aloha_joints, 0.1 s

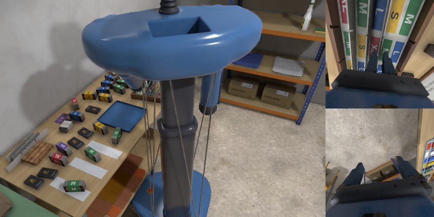R joints 20 -6 136 0 -111 34, 396 -331 142, 30 -11 -95, 78 60 18, 94. L joints -19 30 71 0 -102 -7, 583 37 54, 0 0 -100, 44 90 0, 18. Torso joints 681. Base. Camera -924 184 1040, 76 -12 -63, -18 -98 -3
[-0.340, 0.528, 1.246, 0.003, -1.775, -0.121, 0.19, 0.352, -0.113, 2.373, 0.003, -1.932, 0.585, 1.00, 0.681, 0.000, 0.000, 0.000]

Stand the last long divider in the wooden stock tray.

[-0.311, 0.485, 1.395, -0.003, -1.870, -0.112, 0.19, 0.350, -0.114, 2.375, 0.001, -1.933, 0.586, 1.00, 0.681, 0.000, 0.000, 0.000]
